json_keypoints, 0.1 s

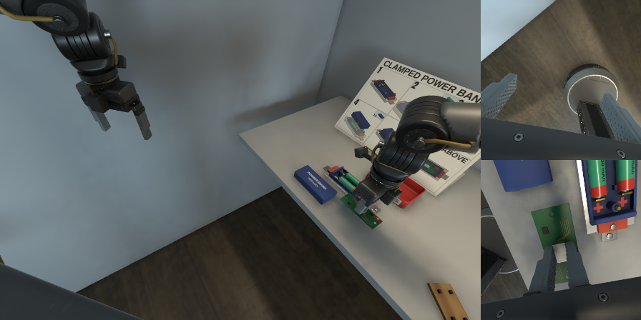R 540 -204 60, 0 0 -100, 74 -68 0, 15. L 463 417 247, 0 0 -100, 0 -100 0, 110. Camera 127 23 584, 67 20 -72, 28 -96 0
{"right": {"points": [540.1, -204.0, 179.8, 527.4, -191.8, 59.8, 553.1, -215.3, 59.8]}, "left": {"points": [463.0, 417.4, 367.3, 463.0, 352.4, 247.3, 463.1, 482.4, 247.2]}}

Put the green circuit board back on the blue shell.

{"right": {"points": [573.2, -201.2, 199.0, 565.7, -194.1, 79.0, 580.5, -207.7, 79.0]}, "left": {"points": [463.4, 417.6, 367.0, 463.4, 352.5, 247.1, 463.4, 482.5, 247.0]}}
